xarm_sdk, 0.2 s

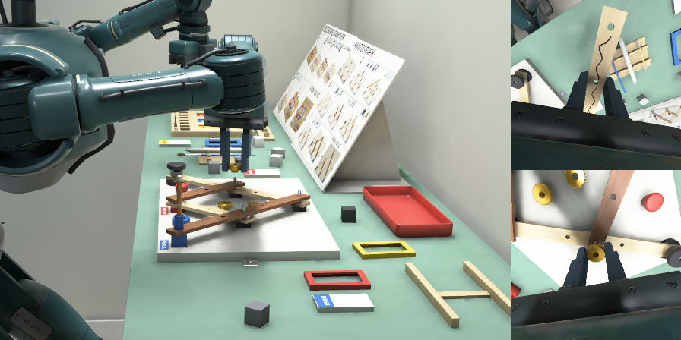R 380 124 60, -1 0 -100, -95 31 0, 25. L 310 412 140, 0 0 -100, 64 77 0, 25. Base. Camera 260 -1401 442, 10 96 -25, 100 -10 2
right.set_servo_cartesian([380.0, 123.7, 60.4, 179.7, -0.2, -107.8])
right.set_gripper_position(192)
left.set_servo_cartesian([310.2, 412.1, 139.9, 179.9, 0.0, 140.5])
left.set_gripper_position(189)
base.move(0.0, 0.0, 0.0)

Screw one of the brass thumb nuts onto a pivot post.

right.set_servo_cartesian([380.0, 123.1, 57.7, 179.7, -0.2, -108.0])
right.set_gripper_position(158)
left.set_servo_cartesian([310.2, 412.0, 140.0, 179.9, 0.0, 140.5])
left.set_gripper_position(146)
base.move(0.1, 0.0, 0.0)
